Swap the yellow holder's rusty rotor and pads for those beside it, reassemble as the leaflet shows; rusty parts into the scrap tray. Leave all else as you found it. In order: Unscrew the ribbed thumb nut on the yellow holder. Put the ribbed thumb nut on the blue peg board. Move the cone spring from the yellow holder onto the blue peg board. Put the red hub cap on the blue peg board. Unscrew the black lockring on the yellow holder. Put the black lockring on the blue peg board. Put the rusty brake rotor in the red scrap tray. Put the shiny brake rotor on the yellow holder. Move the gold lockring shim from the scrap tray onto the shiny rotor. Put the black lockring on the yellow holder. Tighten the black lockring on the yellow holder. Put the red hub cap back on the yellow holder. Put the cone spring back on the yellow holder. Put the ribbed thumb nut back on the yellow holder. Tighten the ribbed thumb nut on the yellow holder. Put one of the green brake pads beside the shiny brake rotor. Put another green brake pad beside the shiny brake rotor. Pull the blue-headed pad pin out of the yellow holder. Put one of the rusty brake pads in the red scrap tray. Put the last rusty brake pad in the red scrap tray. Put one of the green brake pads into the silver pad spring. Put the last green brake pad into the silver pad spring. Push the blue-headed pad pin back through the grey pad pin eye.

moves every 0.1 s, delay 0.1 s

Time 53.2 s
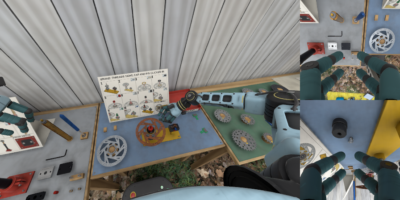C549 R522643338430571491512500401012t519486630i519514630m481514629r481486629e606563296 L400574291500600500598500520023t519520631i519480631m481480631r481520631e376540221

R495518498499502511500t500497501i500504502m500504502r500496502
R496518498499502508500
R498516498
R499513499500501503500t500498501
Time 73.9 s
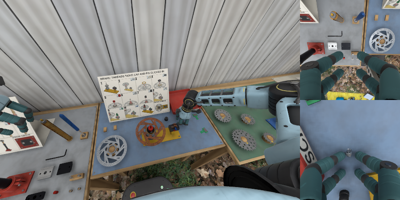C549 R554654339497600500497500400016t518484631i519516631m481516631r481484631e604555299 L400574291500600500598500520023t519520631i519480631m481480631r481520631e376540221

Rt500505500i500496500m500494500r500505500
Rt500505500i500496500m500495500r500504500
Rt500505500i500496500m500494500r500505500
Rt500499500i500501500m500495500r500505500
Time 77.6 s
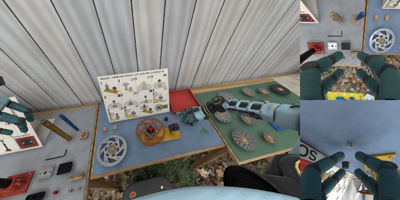C549 R557648338434575503495499400018t518483631i519517631m481517631r481483631e618561280 L400574291500600500598500520023t519520631i519480631m481480631r481520631e376540221

R498499501498506468500
R499500501498506468500
R500502501497506467500
R501503501497506467500
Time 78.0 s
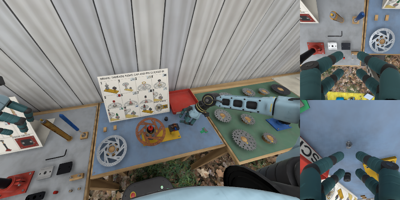C549 R557648338463593503488499401020t518482631i519518631m481518631r481482631e617556284 L400574291500600500598500520023t519520631i519480631m481480631r481520631e376540221

R501503501497506468500
R501502501498504477500
R501501501499503486500
R501500500
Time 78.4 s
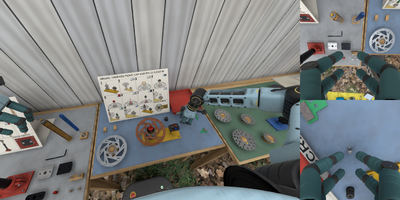C549 R558649338493600501483500402020t518482631i519518631m481518631r481482631e610554293 L400574291500600500598500520023t519520631i519480631m481480631r481520631e376540221

hold
hold
hold
R500505499
R500510498
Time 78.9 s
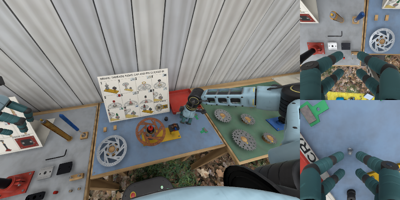C549 R558649339497600501482501402020t518482631i519518631m481518631r481482631e609554295 L400574291500600500598500520023t519520631i519480631m481480631r481520631e376540221

R500512498
R500511499
R501508499
hold
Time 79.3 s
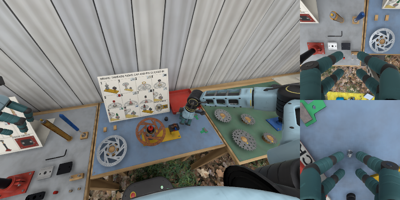C549 R558653338497600501482500402020t518482631i519518631m481518631r481482631e608555295 L400574291500600500598500520023t519520631i519480631m481480631r481520631e376540221

hold
R500500499
Ri500500501
Rt500500501
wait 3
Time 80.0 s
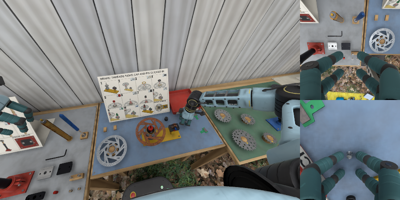C549 R558653339497600501482500402019t518482631i519518631m481518631r481482631e607555296 L400574291500600500598500520023t519520631i519480631m481480631r481520631e376540221

hold
Rt500506500i500495500m500495500r500504500
hold
Rt500506499i500494500r500504500
Rt500506500i500494500m500495500r500504500
Rt500506500i500495500m500495500r500504500
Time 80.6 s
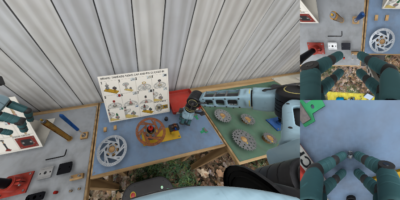C549 R558653339497600501482501402010t518487631i519514631m481514631r481486631e607555296 L400574291500600500598500520023t519520631i519480631m481480631r481520631e376540221

Rt500500499i500500499m500495500r500504500
Rt500499499i500500499m500495500r500504500
Rm500495500r500504500
Rm500495500r500504500
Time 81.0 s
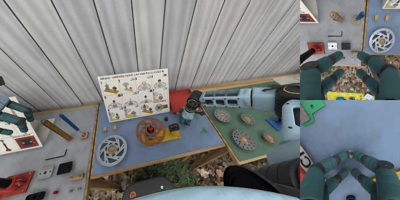C549 R558653339497600501482500402009t518488631i519513631m481509631r481490631e607556296 L400574291500600500598500520023t519520631i519480631m481480631r481520631e376540221

Rr500504500
Ri500499500m500499500r500501500
Rt500501500m500499499r500501499
Ri500498500m500498499
hold
R501499500500500501500
R501496500500500502500
